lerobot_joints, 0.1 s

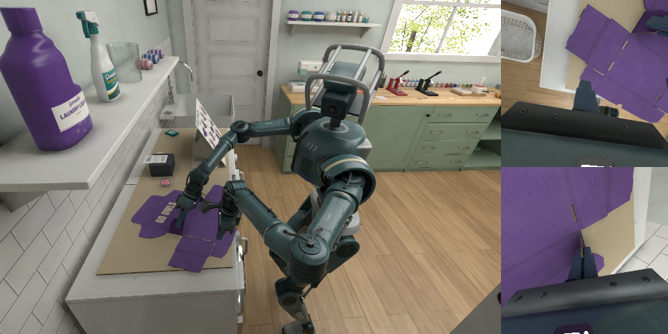R joints 85 4 -106 61 81 -40 -93, 615 82 901, 41 38 -83, 26 82 51, 2. L joints 88 56 -91 119 74 -81 65, 448 216 977, 26 0 -96, 1 -100 1, 0. Torso joints 419. Base. Camera 415 829 1671, -9 -83 -55, -100 8 4
{"right_j1.pos": 84.6, "right_j2.pos": 3.6, "right_j3.pos": -106.1, "right_j4.pos": 60.9, "right_j5.pos": 80.7, "right_j6.pos": -40.4, "right_j7.pos": -93.3, "right_grip.pos": 2, "left_j1.pos": 88.1, "left_j2.pos": 56.2, "left_j3.pos": -90.9, "left_j4.pos": 119.1, "left_j5.pos": 74.3, "left_j6.pos": -81.2, "left_j7.pos": 64.9, "left_grip.pos": 0, "t1.pos": 418.9, "forward.pos": 0.0, "left.pos": 0.0, "turn_left.pos": 0.0}

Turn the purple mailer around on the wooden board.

{"right_j1.pos": 80.6, "right_j2.pos": 1.5, "right_j3.pos": -98.6, "right_j4.pos": 49.3, "right_j5.pos": 93.6, "right_j6.pos": -43.2, "right_j7.pos": -125.3, "right_grip.pos": 0, "left_j1.pos": 88.1, "left_j2.pos": 56.2, "left_j3.pos": -90.9, "left_j4.pos": 119.1, "left_j5.pos": 74.3, "left_j6.pos": -81.2, "left_j7.pos": 64.9, "left_grip.pos": 0, "t1.pos": 418.9, "forward.pos": -0.1, "left.pos": -0.2, "turn_left.pos": 0.0}
